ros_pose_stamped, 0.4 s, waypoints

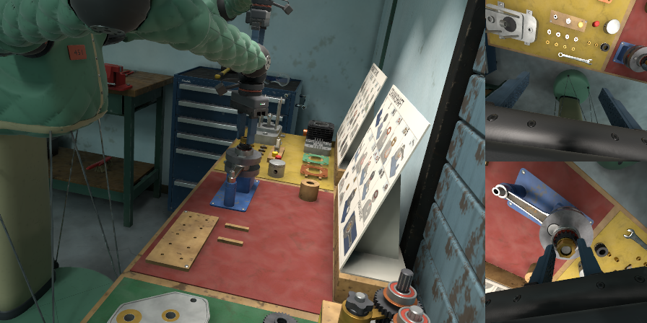R 677 -71 150, 1 0 -100, -73 68 -1, 35. L 634 226 362, 0 0 -100, 0 -100 0, 110. Base. Camera 847 -1135 475, -15 93 -35, 97 20 11
right_pose: {position: {x: 0.6774, y: -0.0711, z: 0.1498}, orientation: {x: -0.400, y: 0.917, z: -0.001, w: 0.005}}
right_gripper: {position: 0.0354}
left_pose: {position: {x: 0.6342, y: 0.2258, z: 0.3620}, orientation: {x: -1.000, y: -0.001, z: 0.001, w: 0.001}}
left_gripper: {position: 0.1100}
base: {forward: 0.0000, left: 0.0000, turn_left: 0.000}

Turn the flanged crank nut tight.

right_pose: {position: {x: 0.6780, y: -0.0709, z: 0.1499}, orientation: {x: -0.760, y: 0.649, z: 0.003, w: 0.006}}
left_pose: {position: {x: 0.6346, y: 0.2259, z: 0.3620}, orientation: {x: -1.000, y: -0.001, z: 0.001, w: 0.000}}
